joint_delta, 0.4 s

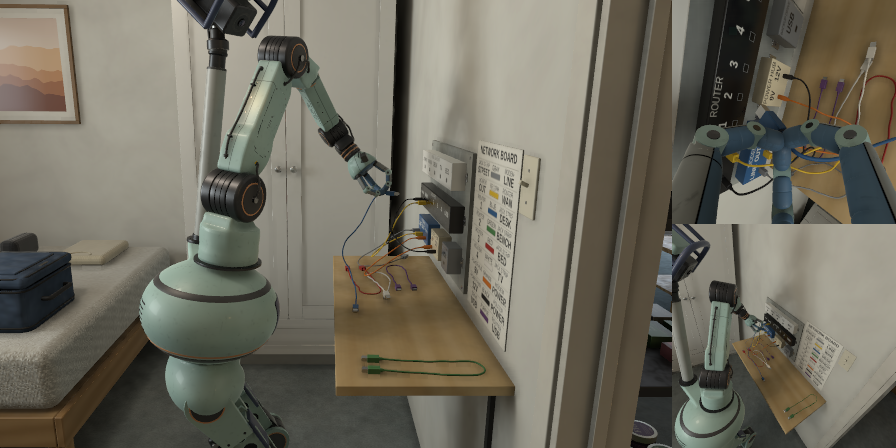R joints -43 16 110 -60 59 -63, 456 198 1082, 54 -42 -73, -59 43 -69, 0, tips 0 -8 131, 8 2 133, -8 2 133. Torso joints 285. Base. Camera -144 -1226 1344, 29 93 -23, 96 -30 1

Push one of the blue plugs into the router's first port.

R578568471378298398502t500510493i481492484m519491483 B500500500
